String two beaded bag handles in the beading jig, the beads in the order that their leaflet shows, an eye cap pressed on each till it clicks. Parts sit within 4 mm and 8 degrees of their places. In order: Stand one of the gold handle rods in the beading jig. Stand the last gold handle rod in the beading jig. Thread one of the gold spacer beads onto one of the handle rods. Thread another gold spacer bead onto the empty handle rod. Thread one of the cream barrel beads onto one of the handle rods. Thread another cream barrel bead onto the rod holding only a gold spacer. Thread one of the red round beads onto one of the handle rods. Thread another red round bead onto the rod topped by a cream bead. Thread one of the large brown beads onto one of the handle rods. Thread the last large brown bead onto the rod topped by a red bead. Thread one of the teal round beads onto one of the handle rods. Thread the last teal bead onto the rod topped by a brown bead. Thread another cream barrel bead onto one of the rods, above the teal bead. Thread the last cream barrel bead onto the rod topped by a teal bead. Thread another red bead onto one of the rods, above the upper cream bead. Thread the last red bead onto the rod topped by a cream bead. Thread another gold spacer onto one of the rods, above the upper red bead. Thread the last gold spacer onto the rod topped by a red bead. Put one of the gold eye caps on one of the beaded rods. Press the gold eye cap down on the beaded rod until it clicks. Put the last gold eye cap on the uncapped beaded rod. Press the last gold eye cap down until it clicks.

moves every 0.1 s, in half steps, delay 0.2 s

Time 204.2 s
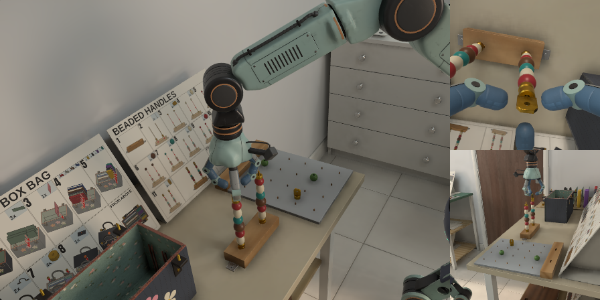C534 R489650435500600500415500448032t500475632i521512631m480512631e572562442

R545484552500538500500i502501501
R548496553499536498500
R548502553499534498500m499500500
R548506555500536500500
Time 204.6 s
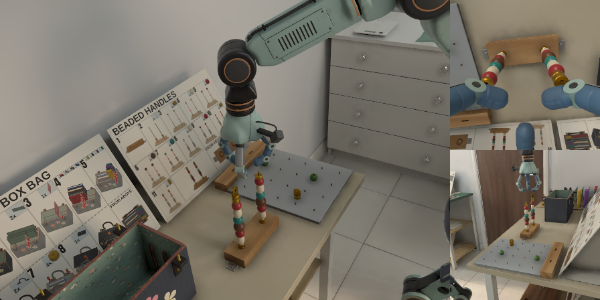C534 R498646446500600500403500474035t500474633i522513632m478513633e580554446

R548512553502536499500
R547520551501536498500
R542530549499536498500
R539538545500536500500
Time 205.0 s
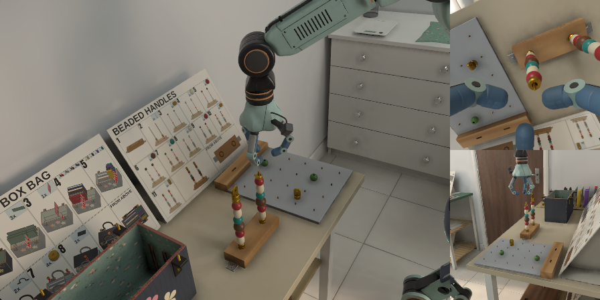C534 R509650459500600500400500505036t500474633i522513632m478513633e587549451

R536546542502536499500
R531552537502536499500
R527558532500536500500
R526562528500536500500
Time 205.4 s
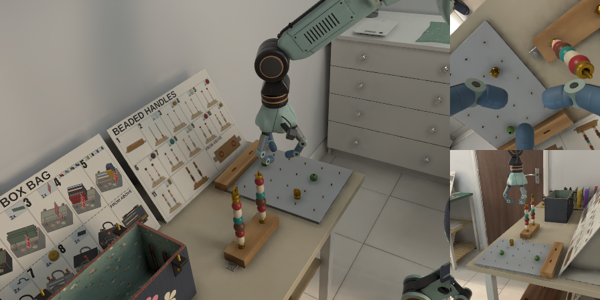C534 R516659467500600500405500530036t500474633i522513632m478513633e589549454

R526564528500536500500
R524562529502536499500
R524562529502536499500
R524562527500536500500
